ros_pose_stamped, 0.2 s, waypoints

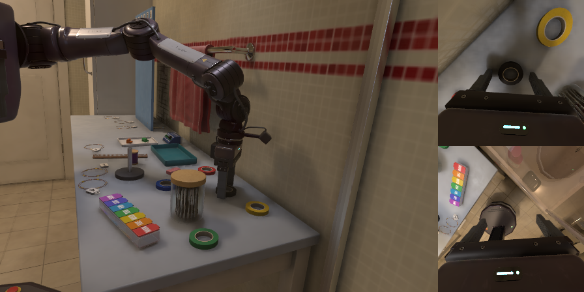R 419 -217 244, 0 0 -100, 0 -100 0, 110. L 640 244 17, 0 0 -100, 1 -100 0, 82. Base. Camera 791 -436 316, -24 93 -26, 96 27 8
right_pose: {position: {x: 0.4185, y: -0.2174, z: 0.2439}, orientation: {x: -1.000, y: 0.000, z: 0.001, w: 0.000}}
right_gripper: {position: 0.1100}
left_pose: {position: {x: 0.6405, y: 0.2444, z: 0.0168}, orientation: {x: 1.000, y: 0.007, z: 0.000, w: 0.002}}
left_gripper: {position: 0.0820}
base: {forward: 0.0000, left: 0.0000, turn_left: 0.000}

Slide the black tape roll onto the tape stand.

right_pose: {position: {x: 0.4184, y: -0.2174, z: 0.2440}, orientation: {x: -1.000, y: 0.000, z: 0.000, w: 0.000}}
left_pose: {position: {x: 0.6406, y: 0.2444, z: 0.0144}, orientation: {x: 1.000, y: 0.007, z: 0.001, w: 0.001}}
base: {forward: -0.0002, left: -0.0001, turn_left: 0.000}
